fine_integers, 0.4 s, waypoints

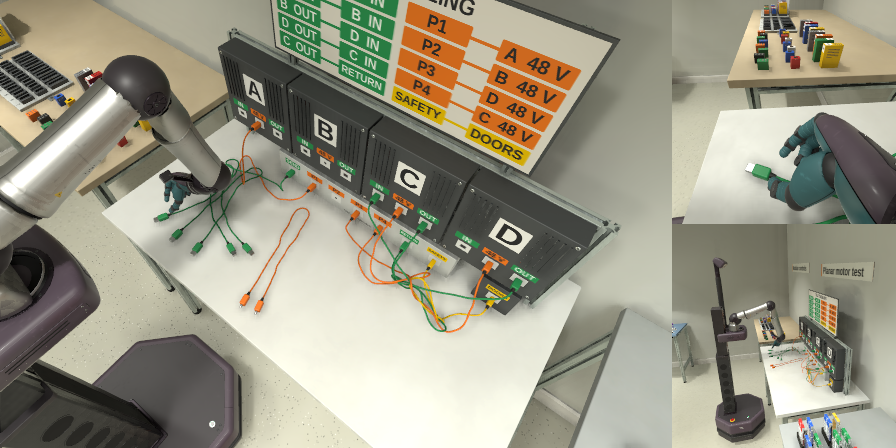R 425 158 852, -52 23 -82, 41 91 0, 16, tips 15 25 124, 15 68 125, 7 43 74, -10 40 66, -21 39 60. Base. Camera 145 -603 1760, 47 32 -83, 60 -80 3
42479,15756,85208,-5286,-24859,-1643,1599,1478,2479,12382,1534,6848,12492,657,4308,7376,-982,3999,6569,-2140,3869,5954,0,0,0

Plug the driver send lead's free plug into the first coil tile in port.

40066,16978,81346,-5342,-24765,-1700,1634,1476,2502,12392,1529,6860,12468,653,4319,7398,-984,4002,6585,-2085,3871,5898,21,6,0
